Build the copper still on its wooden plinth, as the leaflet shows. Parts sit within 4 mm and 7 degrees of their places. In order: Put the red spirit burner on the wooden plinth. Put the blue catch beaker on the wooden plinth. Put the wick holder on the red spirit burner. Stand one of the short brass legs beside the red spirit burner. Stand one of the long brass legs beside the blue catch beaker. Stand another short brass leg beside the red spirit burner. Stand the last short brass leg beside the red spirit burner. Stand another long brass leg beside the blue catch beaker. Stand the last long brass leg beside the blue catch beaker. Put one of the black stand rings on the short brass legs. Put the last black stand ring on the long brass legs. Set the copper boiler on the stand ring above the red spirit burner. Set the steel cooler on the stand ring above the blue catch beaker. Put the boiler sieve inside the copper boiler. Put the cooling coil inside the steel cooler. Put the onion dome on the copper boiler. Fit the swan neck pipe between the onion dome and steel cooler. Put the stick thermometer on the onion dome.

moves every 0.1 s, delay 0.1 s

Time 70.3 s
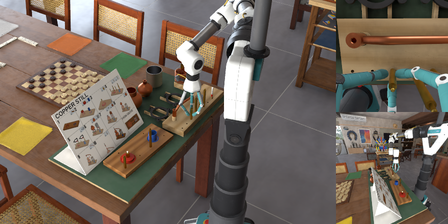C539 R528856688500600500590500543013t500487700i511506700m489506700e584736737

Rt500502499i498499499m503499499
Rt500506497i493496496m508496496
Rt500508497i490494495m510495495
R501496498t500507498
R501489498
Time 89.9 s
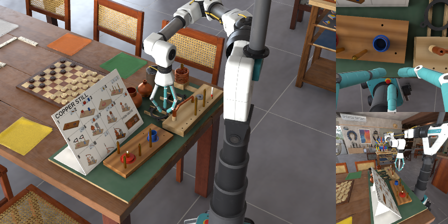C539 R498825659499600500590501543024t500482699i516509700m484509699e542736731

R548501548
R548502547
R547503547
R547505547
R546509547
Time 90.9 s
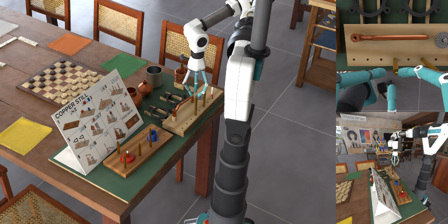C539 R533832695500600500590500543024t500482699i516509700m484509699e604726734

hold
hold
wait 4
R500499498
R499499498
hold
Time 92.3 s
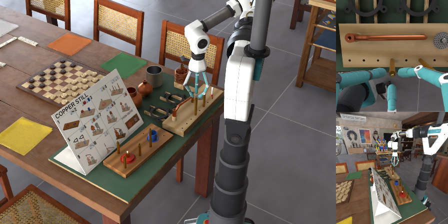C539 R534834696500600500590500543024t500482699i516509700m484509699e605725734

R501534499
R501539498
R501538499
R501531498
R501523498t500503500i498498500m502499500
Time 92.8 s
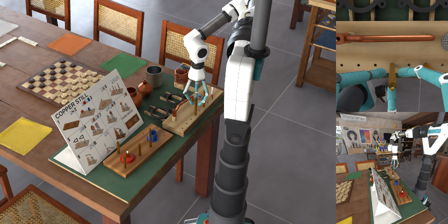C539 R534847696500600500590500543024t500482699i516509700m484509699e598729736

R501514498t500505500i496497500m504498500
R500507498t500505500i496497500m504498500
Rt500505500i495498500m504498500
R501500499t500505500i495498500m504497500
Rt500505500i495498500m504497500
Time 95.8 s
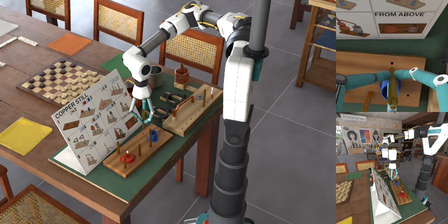C539 R472848665501600500590499543008t500491699i509505699m490506699e530746724

hold
R501500498
hold
Rt500506498i491496497
hold
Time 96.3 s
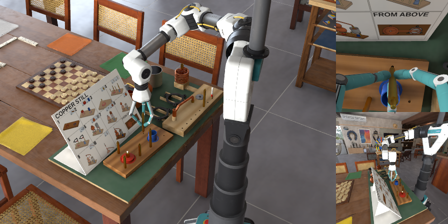C539 R472852665500600500590500543008t500491699i509505699m490506699e530747723

hold
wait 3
R501501499500500499500
R501504500501500498500
R501507499
R500508499
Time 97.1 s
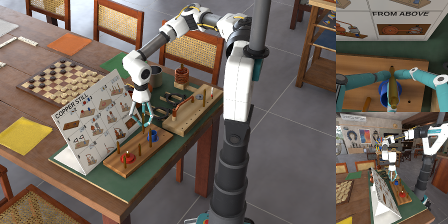C539 R472853665501600500590499543008t500491699i509505700m490506699e530748723

R500508499e498502498
R501508499e499501499
hold
hold
hold
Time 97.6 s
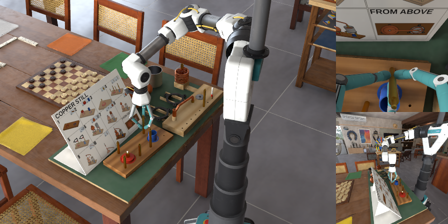C539 R472856665502600501590498543008t500491699i509505700m490506699e528749722

R500499499
hold
hold
R501499499t500503499i495498498m505498498
Rt500499500i500500501m500500501
Ri501500500m499500500
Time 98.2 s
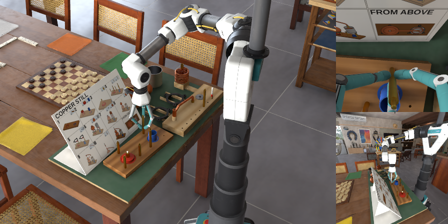C539 R472856665502600501590498543008t500491699i509505700m490506699e528749722

Rt500498500i501501500m499501500
Rt500498500i502501499m498501499
Rt500497500i502502500m498502500
Rt500494500i505503500m495503500
Rm497502500
Rt500496500m498501500
hold
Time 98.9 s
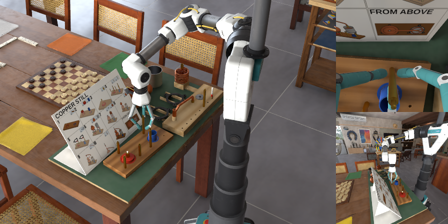C539 R472857665502600501590498543022t500483699i515509700m485509700e528749722

R501495499
R501487499
R500473499
R500457498
R500446499
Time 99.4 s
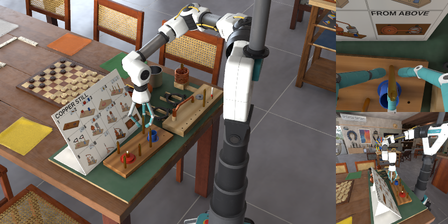C539 R472852665502600501590498543024t500482699i516509700m484509700e529747722

R501442501
R507448511
R515459526
R526471540
R535480548e559483527
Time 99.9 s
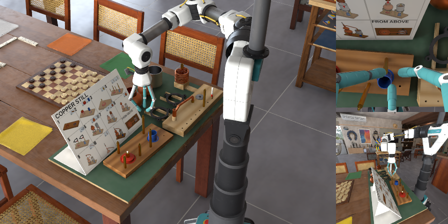C539 R474832670502600501590498543024t500482699i516509700m484509700e534738727

R543487550e566485525
R547492549e569488521
R551495546500500500500e573488517
R553497543
R556497540
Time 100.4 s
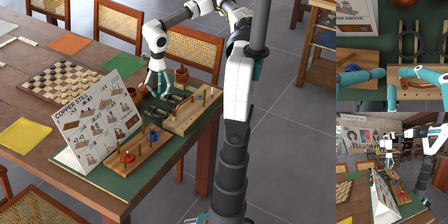C539 R492827690501600500590499543024t500482699i516509700m484509700e560732737

R558498537500499500500
R560499535
R562500532
R563501528500500500500
R564502524
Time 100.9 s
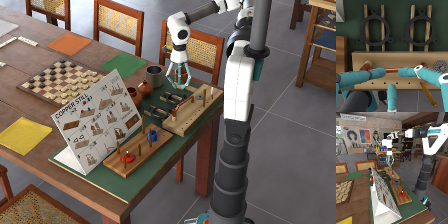C539 R517827706501600500590499544024t500482699i516509700m484509700e591728737

R565505519
R564508514500500500500e567486474
R555512508e555488476
R539515503e536493483
R522513500
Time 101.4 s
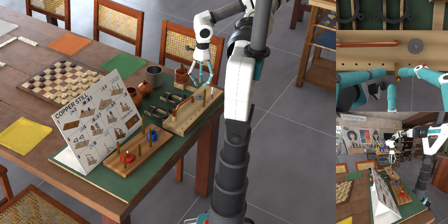C539 R542831713500600500590500544024t500482699i516509700m484509700e620722728

R510508499
hold
hold
hold
hold
hold
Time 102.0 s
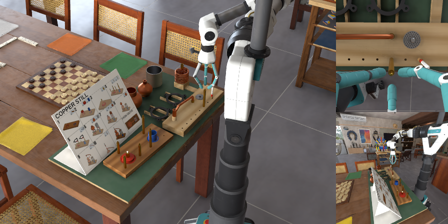C539 R546834713500600500590500544024t500482699i516509700m484509700e624721726

hold
R499499499
hold
hold
R499499498
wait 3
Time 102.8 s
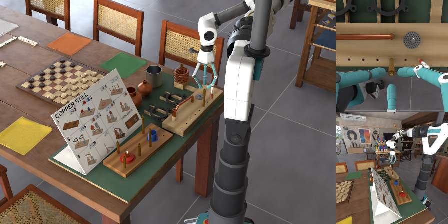C539 R545834713500600500590500544024t500482699i516509700m484509700e623721726

R501505499
R501512498
R501525498
R500535498
R500540499
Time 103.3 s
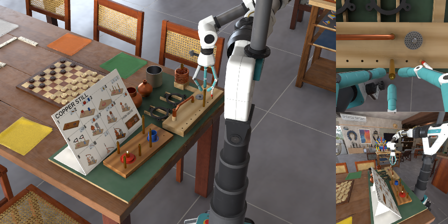C539 R546839713500600500590500544024t500482699i516509700m484509700e621722727

R500538499
R501531499
R501523498t500502500i497498500m502498500
R500514498t500504500i495497500m504497500
R500507498t500504500i495497500m505497500
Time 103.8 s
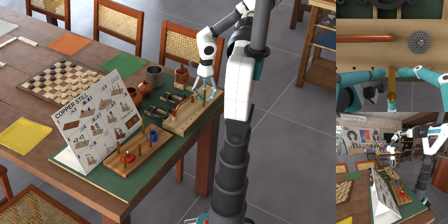C539 R546852713501600500590499544023t500482699i515509700m485509700e613725731

Rt500504500i495497500m505498500
Rt500504500i495497500m505498500
Rt500504501i495497500m505497500
Rt500504500i499500499m500500499
Rt500503498i494496497m506497497
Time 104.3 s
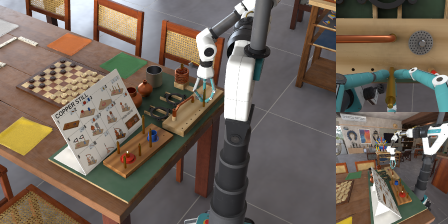C539 R546854713501600500590500544010t500488700i509505701m490505700e611725732

Rt500506497i489494495m511494495
R500495499i489493496
R500489498i490495496m509495497
R496478494
R490467487e512497496
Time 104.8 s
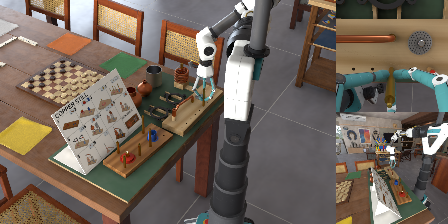C539 R545852713501600500590500544008t500489699i508504700m491505699e612725732

R479463477e501502500
R469467466
R461476457
R456485452500500500500
R454493450
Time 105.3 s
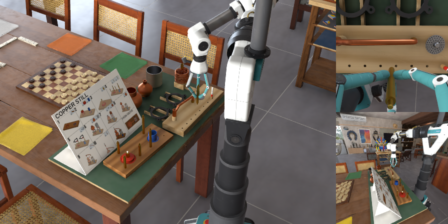C539 R535840701500600500590500544008t500489699i508505700m491505699e608726733

R453498449
R454502449e422515507
R454505449
R454507449499500501500
R455510449
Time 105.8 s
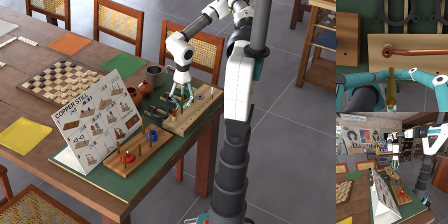C539 R517841683501600500590500543008t500489699i508505700m491505699e577733738

R457514451
R459519454
R466522462
R478522473
R489517485
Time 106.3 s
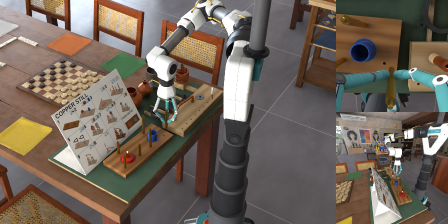C539 R499847665500600499590500544008t500489699i508504700m491505699e546742732

R497510493
hold
hold
hold
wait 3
R501498499
